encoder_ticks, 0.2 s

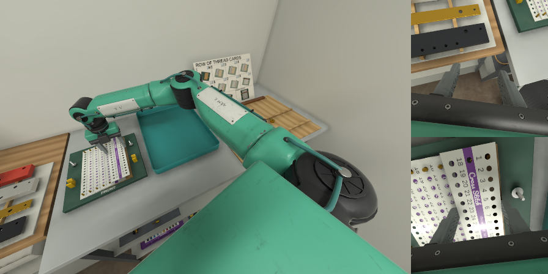R joints 93 6 -104 64 -82 79 66, 690 20 852, 0 -1 -100, -16 -99 1, 67. L joints 63 101 -69 126 -82 45 -13, 467 434 932, 50 -35 -79, -57 -82 0, 60. Torso joints 555. Base. Head -39 46. Camera 117 -48 1346, 53 -44 -72, -63 -77 0
3103,2118,869,2775,1116,2951,2798,67,2768,3201,1258,3484,1120,2560,1904,60,555,0,0,2048,1601,2576

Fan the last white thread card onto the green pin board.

3104,2122,869,2778,1116,2952,2798,58,2768,3201,1258,3484,1120,2560,1904,60,555,0,0,2048,1601,2576
